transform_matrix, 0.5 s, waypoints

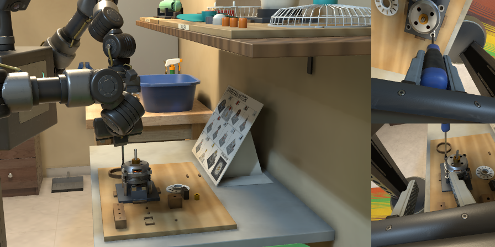R 459 -242 240, -34 81 -47, 90 42 8, 52. L 421 -35 247, 0 -1 -100, -91 -41 1, 29. Base. Camera 822 -1457 558, -14 96 -22, 99 14 -1
right matrix: -0.260 0.902 -0.344 0.459 0.397 0.425 0.814 -0.242 0.880 0.075 -0.469 0.240; gripper: 0.052
left matrix: 0.414 -0.910 -0.003 0.421 -0.910 -0.414 -0.013 -0.035 0.010 0.008 -1.000 0.247; gripper: 0.029
base: 0.000 0.000 0.000

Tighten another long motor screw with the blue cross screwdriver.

right matrix: -0.259 0.901 -0.348 0.459 0.400 0.428 0.810 -0.243 0.879 0.071 -0.471 0.239
left matrix: 0.845 -0.535 0.006 0.420 -0.535 -0.845 -0.012 -0.033 0.012 0.007 -1.000 0.253; gripper: 0.001
